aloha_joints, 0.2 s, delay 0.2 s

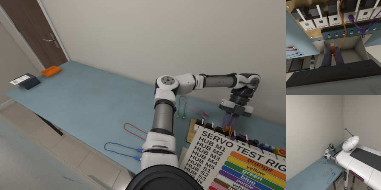R joints -22 92 90 83 -123 -104 110, 665 -206 157, -56 -3 -83, 7 -100 -2, 13. Torso joints 670. Base. Camera 243 36 643, 63 31 -71, 44 -90 0
[-0.379, 1.598, 1.568, 1.454, -2.145, -1.820, 1.919, 0.12, 0.670, 0.000, 0.000, 0.000]

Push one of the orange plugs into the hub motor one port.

[-0.390, 1.485, 1.645, 1.454, -2.160, -1.834, 1.993, 0.00, 0.668, 0.000, 0.000, 0.000]
